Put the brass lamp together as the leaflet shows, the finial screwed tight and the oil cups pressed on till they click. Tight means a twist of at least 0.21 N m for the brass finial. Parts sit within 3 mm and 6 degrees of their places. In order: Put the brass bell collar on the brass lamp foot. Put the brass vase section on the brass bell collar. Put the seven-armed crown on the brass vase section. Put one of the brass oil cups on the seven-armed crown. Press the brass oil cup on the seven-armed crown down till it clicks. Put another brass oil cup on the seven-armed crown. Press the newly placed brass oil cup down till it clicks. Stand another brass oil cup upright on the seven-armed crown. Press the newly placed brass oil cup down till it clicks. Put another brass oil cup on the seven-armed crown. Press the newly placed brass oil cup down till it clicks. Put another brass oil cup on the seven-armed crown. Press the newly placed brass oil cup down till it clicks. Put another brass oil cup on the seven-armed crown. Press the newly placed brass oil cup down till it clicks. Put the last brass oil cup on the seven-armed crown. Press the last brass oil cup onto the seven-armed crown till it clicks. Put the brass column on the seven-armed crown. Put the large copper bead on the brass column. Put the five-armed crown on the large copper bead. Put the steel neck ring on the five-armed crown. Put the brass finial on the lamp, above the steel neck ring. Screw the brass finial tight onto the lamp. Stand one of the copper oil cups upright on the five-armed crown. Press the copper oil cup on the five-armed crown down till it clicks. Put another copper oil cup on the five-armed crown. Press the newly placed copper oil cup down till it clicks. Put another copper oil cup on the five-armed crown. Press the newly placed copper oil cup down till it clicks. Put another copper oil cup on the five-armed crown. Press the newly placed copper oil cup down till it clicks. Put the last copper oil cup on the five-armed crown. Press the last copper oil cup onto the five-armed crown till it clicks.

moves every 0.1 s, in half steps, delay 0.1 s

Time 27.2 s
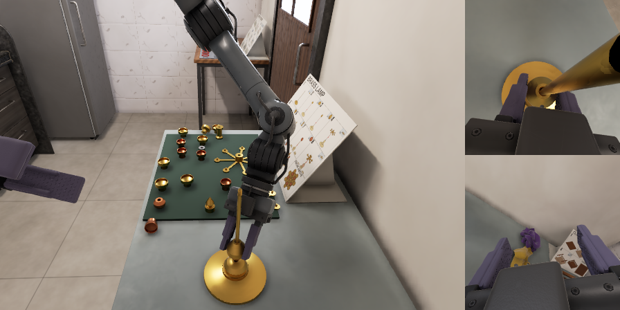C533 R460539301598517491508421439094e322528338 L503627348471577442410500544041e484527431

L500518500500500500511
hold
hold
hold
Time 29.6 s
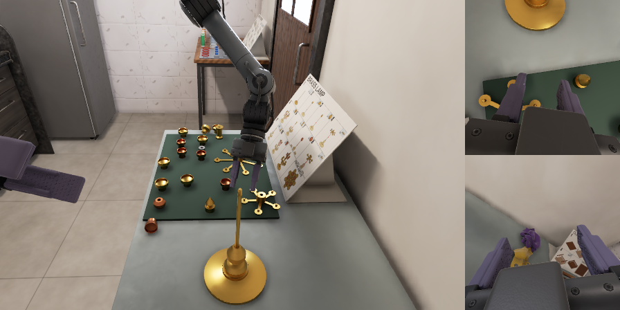C533 R460539301598517491508421439094e322528338 L508625408485577438403500523046e473519480

L497504605499486502500
L497504605499488502500
L497504603500486500500
L497504603500486500500
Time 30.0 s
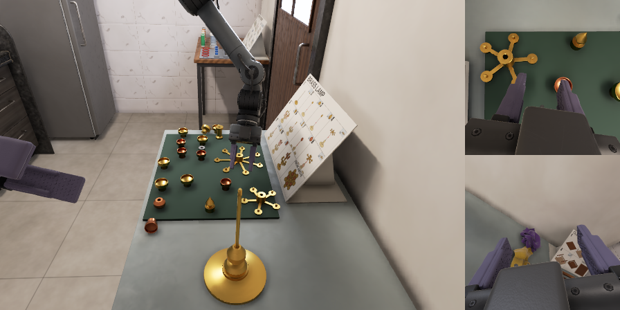C533 R460539301598517491508421439094e322528338 L508626431492577436401500513046e468513491

L497504605500486500500
L497504605500486500500
L495504604500486500500
L496506600500488500500
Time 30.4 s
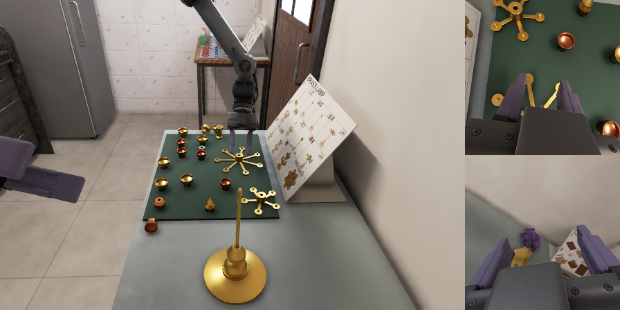C533 R460539301598517491508421439094e322528338 L507627454498577436400499502046e465509497

L499506590501488498500
L499506572501488498500
L497506547500492500500
L499508521
